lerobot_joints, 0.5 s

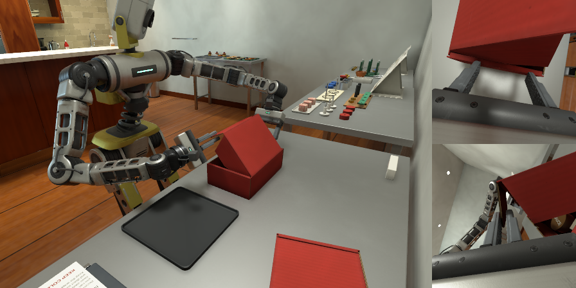R joints 17 31 -29 100 130 -43 -31, 448 -31 971, 26 95 17, 57 -1 -82, 10. L joints 67 48 -70 78 102 -76 -67, 511 205 887, -1 -51 -86, -100 2 0, 81. Torso joints 397. Base. Camera 904 -662 1301, -53 74 -42, 82 57 -1
{"right_j1.pos": 16.6, "right_j2.pos": 30.6, "right_j3.pos": -29.3, "right_j4.pos": 100.4, "right_j5.pos": 129.8, "right_j6.pos": -42.9, "right_j7.pos": -30.9, "right_grip.pos": 9, "left_j1.pos": 67.1, "left_j2.pos": 47.6, "left_j3.pos": -69.9, "left_j4.pos": 78.1, "left_j5.pos": 102.4, "left_j6.pos": -76.3, "left_j7.pos": -66.8, "left_grip.pos": 73, "t1.pos": 396.6, "forward.pos": 0.0, "left.pos": 0.0, "turn_left.pos": 0.0}

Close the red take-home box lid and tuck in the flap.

{"right_j1.pos": 16.5, "right_j2.pos": 33.6, "right_j3.pos": -27.6, "right_j4.pos": 100.7, "right_j5.pos": 130.5, "right_j6.pos": -46.0, "right_j7.pos": -31.2, "right_grip.pos": 30, "left_j1.pos": 66.7, "left_j2.pos": 47.0, "left_j3.pos": -70.5, "left_j4.pos": 77.8, "left_j5.pos": 101.7, "left_j6.pos": -75.9, "left_j7.pos": -66.8, "left_grip.pos": 73, "t1.pos": 396.1, "forward.pos": 0.0, "left.pos": 0.0, "turn_left.pos": 0.0}
